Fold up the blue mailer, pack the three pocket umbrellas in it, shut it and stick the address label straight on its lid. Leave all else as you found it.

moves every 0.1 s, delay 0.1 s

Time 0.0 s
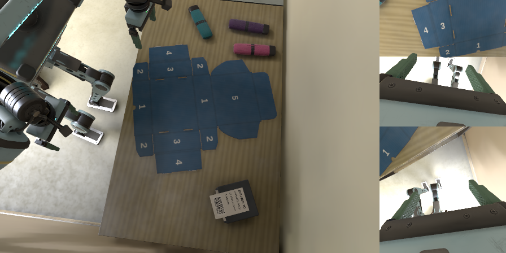C571 R402695314500600500465500406110e350663262 L461690399500600499464499407110e456654473

hold
B500502506
B500508521
B501514538
B501517546
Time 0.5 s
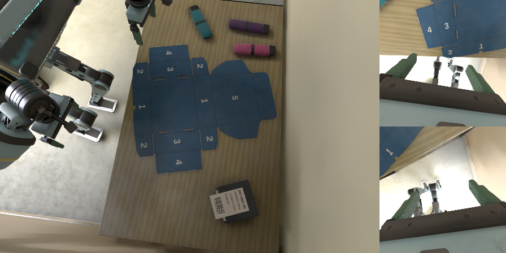C571 R409695320501600500471501404110e359663266 L462690409500600499470499405110e453654482

B501515542
B500509527
hold
hold
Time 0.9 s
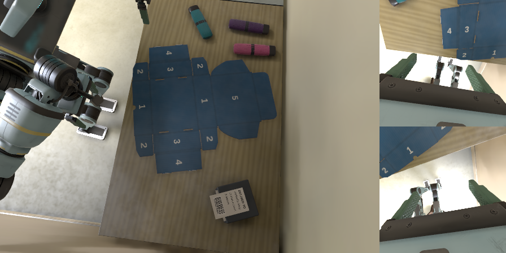C571 R418695332500600500479500402110e373663272 L463690425500600499478499402110e447654497

hold
hold
hold
hold
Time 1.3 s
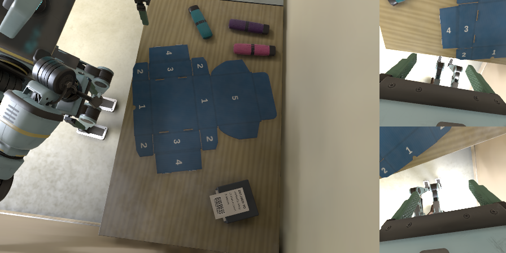C571 R417695331500600500479500402110e373663272 L463690424500600499478499402110e448654496

hold
R500498500 L500498500
R500493500e505503500 L499493500e505507498
R499486500e509503500 L499486500e509509495
R499481500e509497501 L499481499e507503494
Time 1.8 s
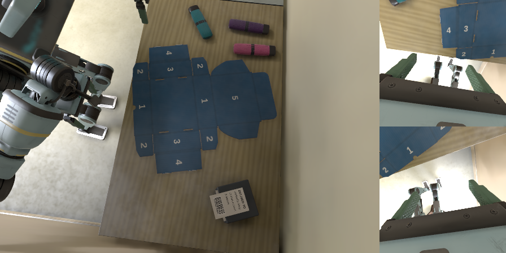C571 R417691331501600500479500402110e375664272 L463687424500600499478499402110e449656495

R500476500e508492502 L499475499e505497493
R500475500e508490503 L499474500e503494493
R500479500500500499500e505489502 L500479500e501492495
R500482500e503488502 L500482500500500500500e501491497
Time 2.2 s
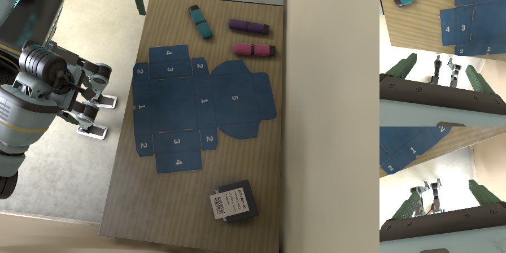C571 R417681331501600500479501402110e377660273 L463676424500600499478499402110e451654492

R500479500e504486502 L500480500e500488496
R500477500e505485503 L500478500e500486496
R501478500e504484503 L500478500e499484496
R501478500e502482503 L501477500e498480498
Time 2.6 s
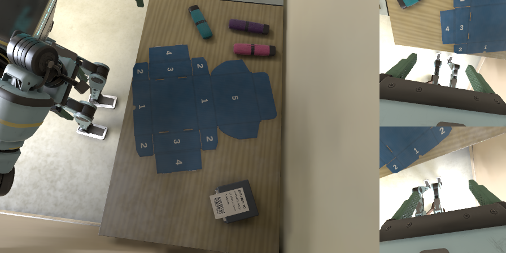C571 R417672331501600500479501402110e379653274 L463666424500600499478499402110e451648490

R500478500e500480502 L501479500e497478499
R500479500e499479502 L500480500e497478500
R500483500500500501500e497479501 L500483500e497480500
R500490500e497485500 L501489499e498486500
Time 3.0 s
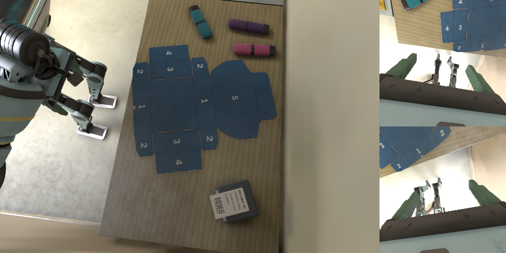C571 R417663331501600500479500402110e378644274 L463658424500600499478499402110e449638490

L501497500
hold
hold
L500498500500500500500
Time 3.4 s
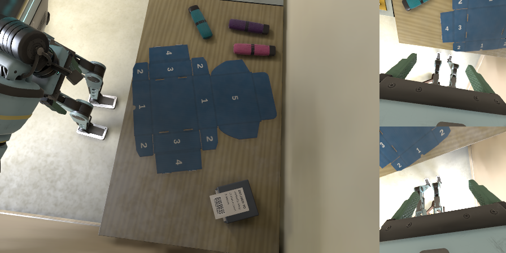C571 R417662331500600500479500402110e378643274 L463657424500600499478499402110e449637490

hold
hold
L499500499
L497501497499499502500
L495503493497499503500
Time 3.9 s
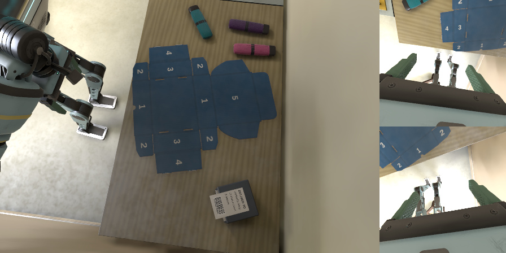C571 R417662331501600500479500402110e378643274 L463657423499600499479498402110e449637490

L493505490495498505500
L491507486494497507500e501506501
L488508483493496509500e502507498
L485508480492495511500e502509499
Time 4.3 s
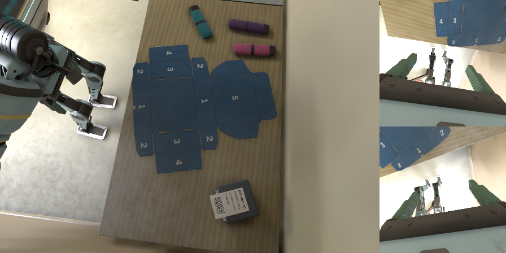C571 R417662331501600500479500402110e378643274 L459660417489599490484488402110e450640489

L482508478490494513500e502510500
L479507475490493516500
L476505473489492519500
L474502471489490521500e503517497
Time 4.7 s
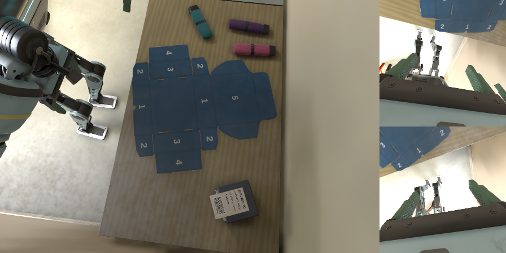C571 R417662331501600500479500402110e378643274 L450663407468591473499472404110e451646488

L473497471490488524500e502515498
L472493470490487528500e502519498
L473488470491486531500e502522496
R501500500 L476484470493485534500e501524498
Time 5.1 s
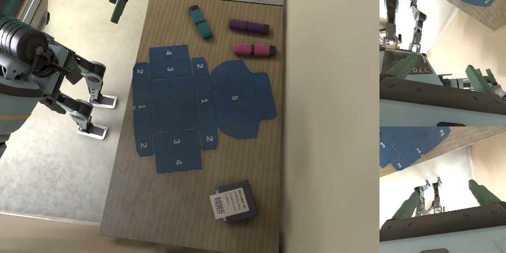C571 R417662331501600500479500402110e378643274 L438660394443567454530465411110e452654487

L479477471494485538500e500525498
L485473473496485542500e500526496
L492470474498485545500e499526496
L501469476501485548500
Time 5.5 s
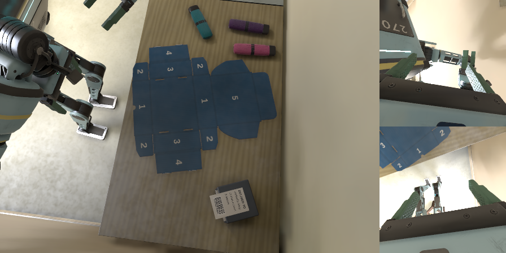C571 R417662331501600500479500402110e378643274 L431649382427523436564491424110e452665485

L511469479503486551500
L521472481505488554500
L531477482506490557500
L539485482508492559500e493527497
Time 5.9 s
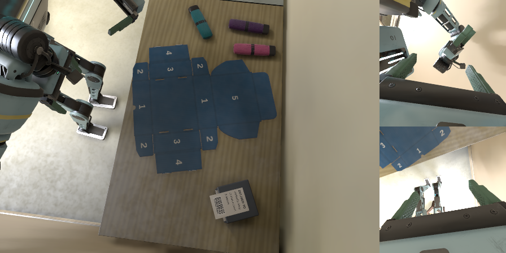C571 R417662331501600500479500402110e378643274 L439637373442474423560551438110e450678484

L546494483510494560500
L551505484511497562500
L553517484511499564500
L552529484511500564500
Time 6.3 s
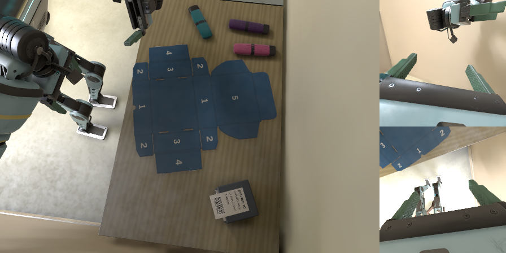C571 R417662331501600500479500402110e378643274 L461638366483452414493588452110e447687482

L548540485511500564500
L543551485511500563500
L537559485511499561500
L533564485512497557500
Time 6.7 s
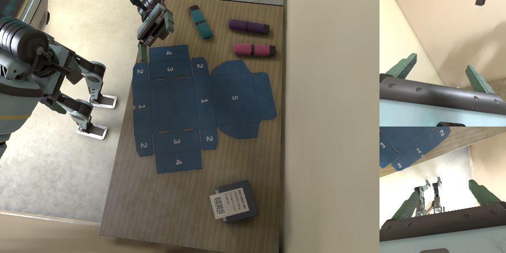C571 R417662331501600500479500402110e378643274 L480659359522471407421551466110e444694480

L529566485514495552500
L526566488516493547500e504496486
L522563492517490541500e506491485
L520559497518488537500e507488483
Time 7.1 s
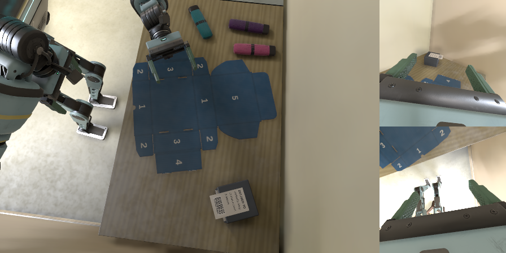C571 R417662331500600500479500402110e378643274 L491688354538515409408494461110e445694474

L516554502518487534500e506486482
L512550507518486531500e506486482
L508545512518485528500e505486483
L503541515518484527500e505486483
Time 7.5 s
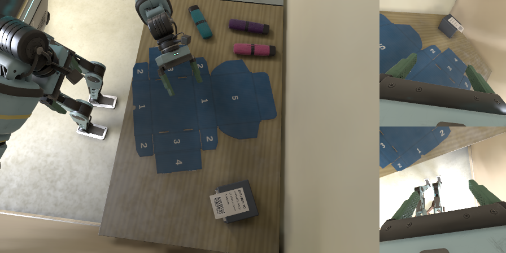C571 R417662331501600500479500402110e378643274 L497710356537556426428467439110e447688467

L500534518517484524500e504486484
L497530520517484522500e503486484
L495524521516484520500e503486485
L494518522516484518500e502487486
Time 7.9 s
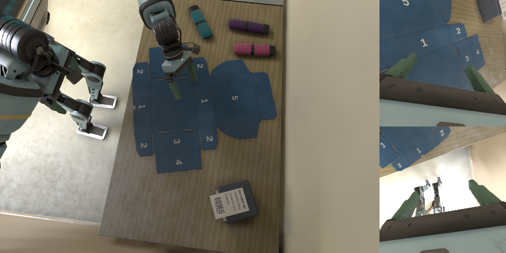C571 R417662331501600500479500402110e378643274 L496723364528583452458465416110e449682460

L492514522515485517500e502487486
L492510521514486515500e501488488
L491507520513487513500e500490489
L491504519512488511500e500491490
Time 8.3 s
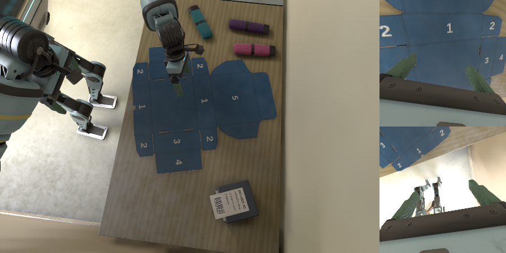C571 R417662331501600500479500402110e378643274 L492728374515596476485478404110e449678455

L492501517511490509500e500491491
L493501515510491508500e500493492
L494499513509491507500
L494498511508493506500
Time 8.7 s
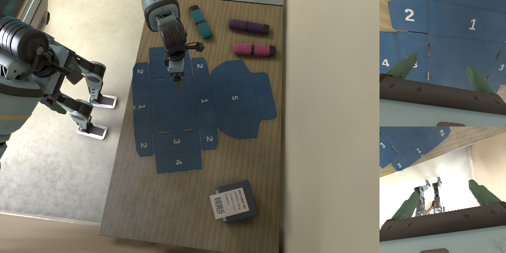C571 R417662331500600500479500402110e378643274 L489729380505600492501492400110e449674451

L495498509506494504500
L496498507504496503500
L497499504503497502500
L499499502
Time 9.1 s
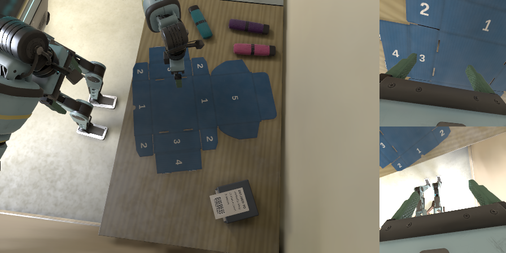C571 R417662331501600500479500402110e378643274 L487728383500600499508499400110e449673450

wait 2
L500500500
hold
R502503500500500500460 L500501500500500500460
R515517502500498500460e502500501 L500503500500500500460
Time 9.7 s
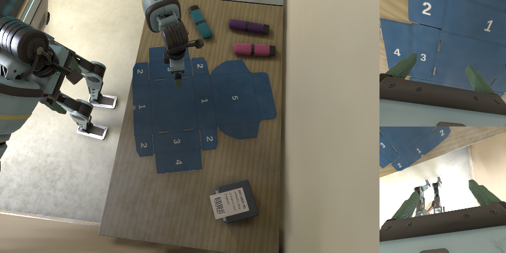C571 R418662331501600500479501402107e378643274 L487728383500600500508500400110e449673450

R530532503500496500460e505495504 L500505500500500500460
R537539503500496500460e508496505 L500506500500500501460
R538540503500496500460e515502508 L500506500501500501460
R538540503500495500460 L499506500501500500460
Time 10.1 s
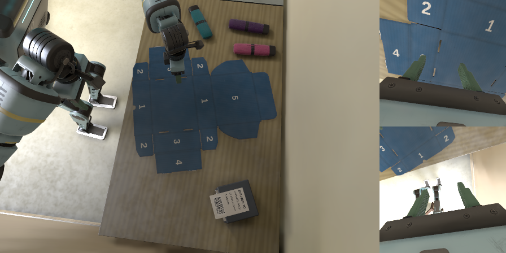C571 R430675332500600500484500401049e382643277 L487730384500600500509500400058e448674449

R538539503500495499474 L499505499500500500465
R538540504500496499500 L500506500
R538540504499496499500 L500505500
R537540504499495500500 L500506500
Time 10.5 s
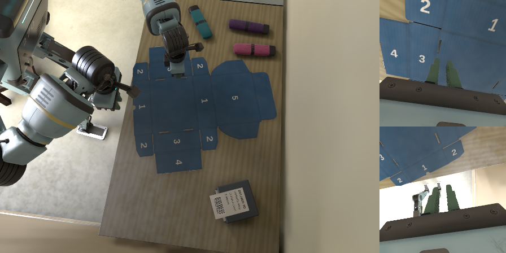C571 R446692333500600500490500400016e392650282 L487732383499600500508500400016e448676449

R538540504500495500500e522515517 L500506500
R538540503500496499500e521516518 L500505500
R538539503500496499500e522522521 L500505500
R538540504500495499500e523522524 L500506500
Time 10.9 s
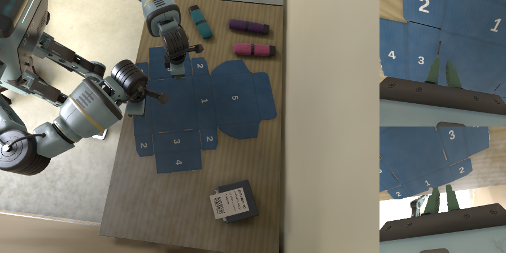C571 R463709335499600500497500400016e402658290 L487735383500600500509500400016e448677449

R538540504500495499500 L500506500
R538540504500496499500 L500506500
R538539504500496499500 L500505500
R536537504500496500500 L500505500
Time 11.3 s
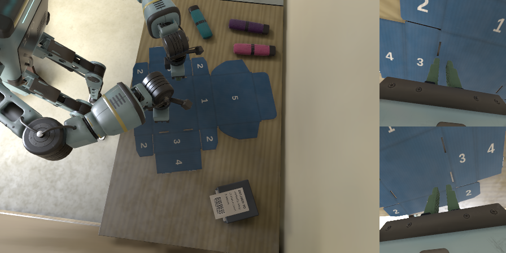C571 R479727336500600500504500400016e412666303 L487737383499600500509500400016e447678448

R533535503500496500500 L500505500
R523530503499497499500 L500510500
R510524502 L500515500
R502517500 L499515500
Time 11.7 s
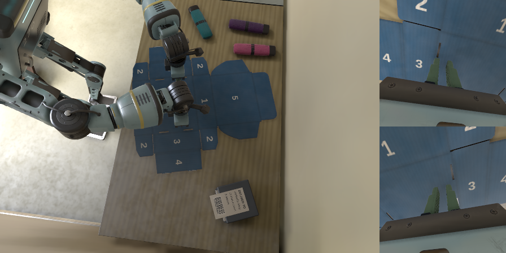C571 R491741338499600500509500400016e418673316 L487741383499600500509500400016e446680448

R500512499 L499512499e498502498
R500510500 L500510500
R500510501 L501509500
R493510504500502500500 L496509504500501500500
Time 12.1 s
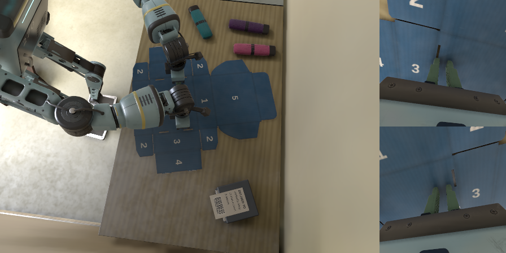C571 R491745337500600499508499400016e418675317 L487745383500600500509500400016e446681446

R484510508501504501500e493502484 L491509508500504500500
R477510511501505501500 L487509511501506501500
R473510511500506501500 L486510512501506501500
R473510512500506502500 L485509512501506501500
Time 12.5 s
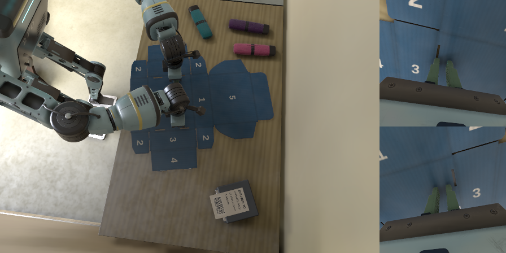C571 R485745340502600500502500400016e414675309 L483745386500600500503500400016e448682454

R473510512500506502500 L485509513501506501500
R473510512500506502500 L485509512501506501500
R472510512500506502500 L485509512501506501500
R472510512500506502500e492503490 L485509512501506501500
